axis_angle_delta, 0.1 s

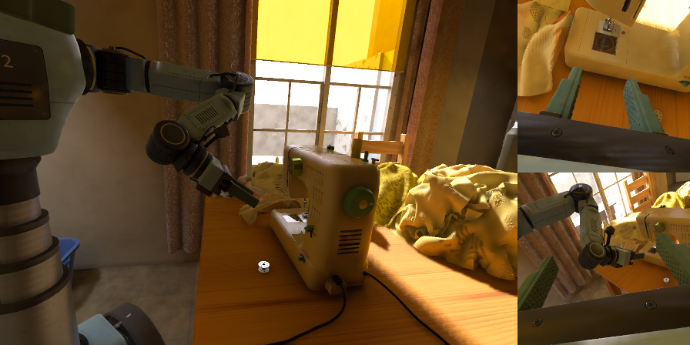R 434 -41 364, -16 98 -7, 98 15 -12, 110. L 427 312 106, 56 60 -57, 74 -67 2, 47. Camera 735 -111 295, -54 80 -24, 82 57 5

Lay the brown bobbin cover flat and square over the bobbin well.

right position: 0.0 0.0 0.0
left position: -0.9 -1.0 0.5; rotation: 0.95 -0.26 0.16 1.7
